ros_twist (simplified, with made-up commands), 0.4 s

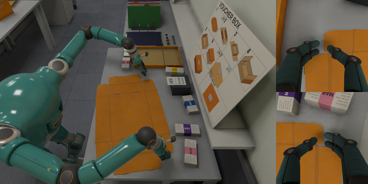R 739 -97 57, 36 27 -89, 35 -93 -14, 17, tips 0 -20 146, 12 14 147, -12 14 147. L 572 449 57, 43 -1 -90, 23 -96 12, 18, tips 0 21 146, 12 -14 147, -12 -14 147. Base. Camera 683 -520 871, -11 69 -72, 99 15 -1

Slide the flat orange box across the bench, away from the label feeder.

right_twist: {linear: {x: 0.001, y: -0.003, z: -0.007}, angular: {x: 0.00, y: 0.00, z: 0.00}}
right_gripper: {position: 0.008}
right_thumb: {thumb_x: 0.000, thumb_y: 0.003, thumb_z: -0.004}
right_index: {index_x: 0.000, index_y: 0.001, index_z: -0.002}
right_middle: {middle_x: 0.000, middle_y: 0.001, middle_z: -0.002}
left_twist: {linear: {x: 0.001, y: 0.000, z: -0.008}, angular: {x: 0.00, y: 0.00, z: 0.00}}
left_gripper: {position: 0.003}
left_thumb: {thumb_x: 0.000, thumb_y: -0.016, thumb_z: -0.009}
left_index: {index_x: 0.000, index_y: 0.012, index_z: -0.005}
left_middle: {middle_x: 0.000, middle_y: 0.012, middle_z: -0.005}
cmd_vel: {linear: {x: 0.000, y: 0.000}, angular: {z: 0.000}}
